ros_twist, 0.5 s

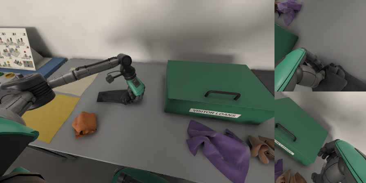R 427 -375 283, 0 0 -100, 98 21 0, 47, tips 15 16 124, 21 78 125, 4 78 125, -13 78 122, -27 80 109. L 475 189 22, 11 29 -95, 31 90 31, 0, tips 17 -44 122, 21 -59 126, 4 -58 125, -13 -54 122, -27 -56 110. Base. Head 19 40. Camera 141 27 479, 62 25 -74, 32 -95 -5

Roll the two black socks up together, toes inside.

right_twist: {linear: {x: 0.000, y: 0.000, z: 0.000}, angular: {x: 0.00, y: 0.00, z: 0.00}}
right_gripper: {position: 0.047}
right_thumb: {thumb_x: 0.000, thumb_y: 0.000, thumb_z: 0.000}
right_index: {index_x: 0.000, index_y: 0.000, index_z: 0.000}
right_middle: {middle_x: 0.000, middle_y: 0.000, middle_z: 0.000}
right_ring: {ring_x: 0.000, ring_y: 0.000, ring_z: 0.000}
right_little: {little_x: 0.000, little_y: 0.000, little_z: 0.000}
left_twist: {linear: {x: 0.003, y: 0.018, z: 0.039}, angular: {x: -0.46, y: 0.02, z: 0.22}}
left_gripper: {position: 0.000}
left_thumb: {thumb_x: 0.002, thumb_y: -0.004, thumb_z: -0.001}
left_index: {index_x: 0.000, index_y: 0.003, index_z: -0.001}
left_middle: {middle_x: -0.001, middle_y: 0.002, middle_z: 0.000}
left_ring: {ring_x: 0.000, ring_y: 0.003, ring_z: 0.000}
left_little: {little_x: 0.000, little_y: 0.000, little_z: 0.000}
cmd_vel: {linear: {x: 0.000, y: 0.000}, angular: {z: 0.000}}
head: {pan: 0.00, tilt: 0.00}
